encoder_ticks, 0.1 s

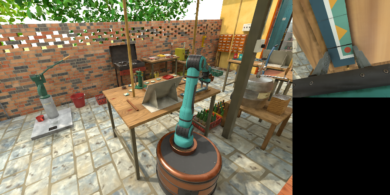R joints 68 6 108 -1 65 25, 297 -581 37, -1 -1 -100, 100 -5 -1, 57. Base. Camera -573 795 697, 75 -48 -45, -55 -83 -5
2819,2114,3282,2042,2793,2336,57,0,0,2048

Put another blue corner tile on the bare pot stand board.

2819,2114,3282,2042,2793,2336,68,0,0,2048
